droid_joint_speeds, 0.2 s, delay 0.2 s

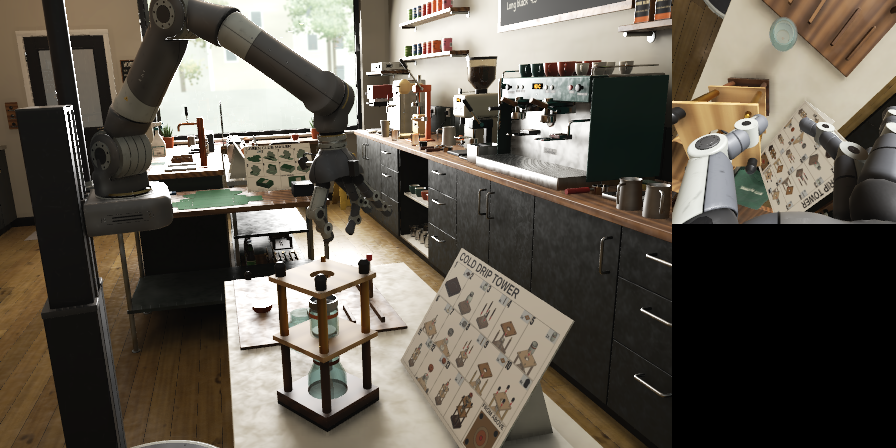R joints 48 32 5 92 -18 64 -87, 494 -406 1117, 4 1 -100, 90 44 5, 43, tips 0 -34 176, 30 124 157, 0 32 178, -30 125 157. Torso joints 886. Base. Camera 119 -1527 1427, 30 92 -25, 95 -32 -4

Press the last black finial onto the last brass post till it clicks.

[-0.27, -0.23, 0.05, 0.57, 0.11, -0.42, 0.47, 0.72, 0.000, 0.000, 0.000, 0.000, 0.000, 0.000, 0.000, 0.000, 0.000, 0.000, 0.000, 0.000, 0.000, 0.000, 0.000, 0.00]
